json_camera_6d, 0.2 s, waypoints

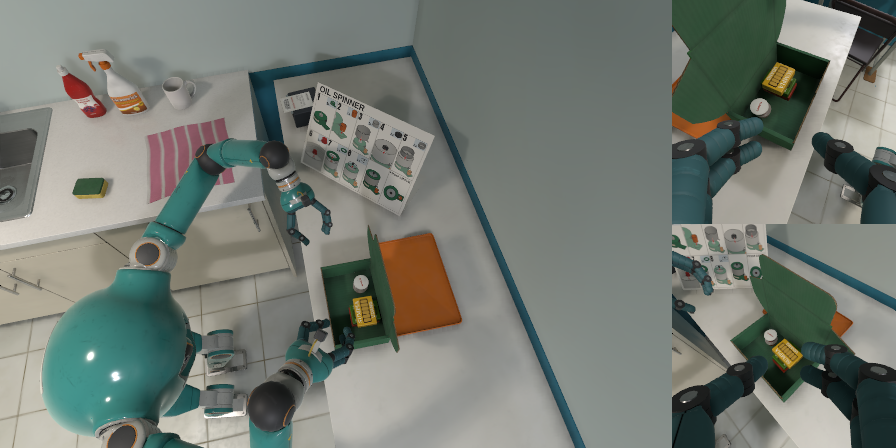R -4 223 813, 42 -27 87, 85 45 -27, 28, tips 0 -23 145, 12 23 146, -12 22 147. L -54 26 1041, 41 83 38, -83 51 -21, 43, tips 0 33 145, 12 -26 147, -12 -27 146. Base. Camera 1164, -4 -46 -89
{"right": {"position": [-0.004, 0.223, 0.813], "rotation": [0.319, -0.853, -0.414, 0.851, 0.450, -0.270], "gripper": 0.028, "thumb": [0.000, -0.023, 0.145], "index": [0.012, 0.023, 0.146], "middle": [-0.012, 0.022, 0.147]}, "left": {"position": [-0.054, 0.026, 1.041], "rotation": [0.368, 0.233, -0.900, -0.833, 0.513, -0.207], "gripper": 0.043, "thumb": [0.000, 0.033, 0.145], "index": [0.012, -0.026, 0.147], "middle": [-0.012, -0.027, 0.146]}, "base": [0.000, 0.000, 0.000]}

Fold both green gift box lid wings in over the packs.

{"right": {"position": [0.036, 0.238, 0.831], "rotation": [0.277, -0.905, -0.324, 0.892, 0.367, -0.262], "gripper": 0.025, "thumb": [0.000, -0.022, 0.145], "index": [0.012, 0.022, 0.146], "middle": [-0.012, 0.021, 0.147]}, "left": {"position": [-0.023, 0.014, 1.047], "rotation": [0.366, 0.232, -0.901, -0.830, 0.519, -0.204], "gripper": 0.030, "thumb": [0.000, 0.022, 0.145], "index": [0.012, -0.021, 0.147], "middle": [-0.012, -0.022, 0.146]}, "base": [0.000, 0.000, 0.000]}
